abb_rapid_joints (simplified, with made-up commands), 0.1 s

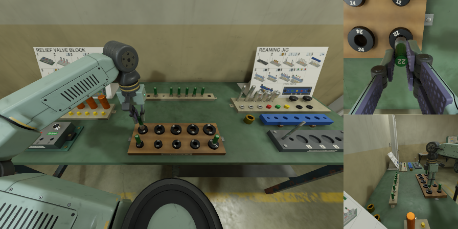R joints -87 106 66 121 64 101 140, 567 139 114, 0 0 -100, 0 100 0, 15. Torso joints 584. Base. Head 0 46. Camera 237 0 475, 69 0 -72, 0 -100 0
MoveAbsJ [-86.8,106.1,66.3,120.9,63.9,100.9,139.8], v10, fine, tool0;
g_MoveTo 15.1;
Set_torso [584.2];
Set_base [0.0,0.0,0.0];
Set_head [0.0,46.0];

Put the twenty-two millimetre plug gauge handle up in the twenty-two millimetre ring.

MoveAbsJ [-86.8,105.3,67.3,121.7,64.9,100.2,139.6], v60, fine, tool0;
g_MoveTo 8.2;
Set_base [0.1,0.0,0.0];
